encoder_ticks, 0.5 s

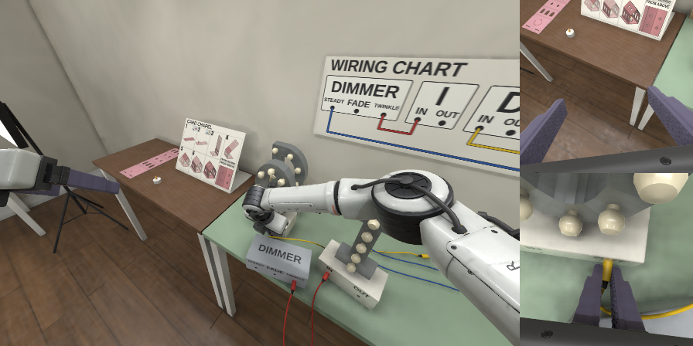R joints 87 -3 -119 61 -103 67 105, 590 -31 35, 34 -21 -92, -53 -85 0, 12. L joints 22 79 11 134 -106 93 45, 441 380 349, 67 6 -74, 9 -100 0, 111. Torso joints 400. Base. Head 2 34. Camera 158 3 588, 83 3 -56, 3 -100 0
3043,2012,693,2744,875,2814,3239,12,2301,2950,2172,3570,839,3102,2555,111,400,0,0,2048,2070,2436

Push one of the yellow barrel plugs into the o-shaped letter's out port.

3047,2010,689,2756,867,2819,3255,0,2298,2947,2178,3571,839,3105,2554,111,400,0,0,2048,2070,2436
